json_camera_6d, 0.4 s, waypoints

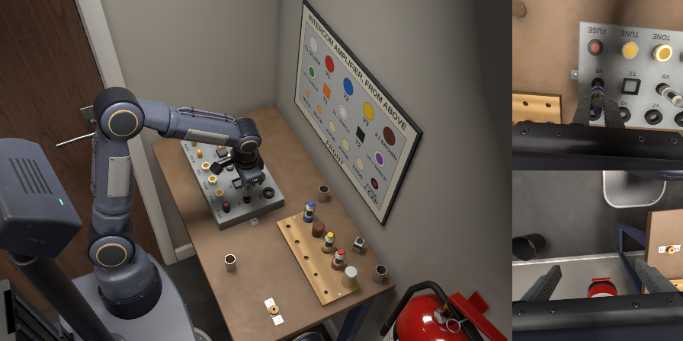R 89 432 929, 0 60 80, -41 -73 55, 110. L -26 47 1355, 0 60 80, -41 -73 54, 17. Camera 1224, 0 -60 -80
{"right": {"position": [0.089, 0.432, 0.929], "rotation": [-0.910, 0.334, -0.244, -0.414, -0.729, 0.546], "gripper": 0.110}, "left": {"position": [-0.026, 0.047, 1.355], "rotation": [-0.910, 0.333, -0.247, -0.414, -0.730, 0.544], "gripper": 0.017}}

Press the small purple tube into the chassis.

{"right": {"position": [0.089, 0.432, 0.929], "rotation": [-0.910, 0.334, -0.244, -0.414, -0.729, 0.545], "gripper": 0.110}, "left": {"position": [-0.027, 0.060, 1.371], "rotation": [-0.910, 0.333, -0.247, -0.414, -0.730, 0.544], "gripper": 0.000}}
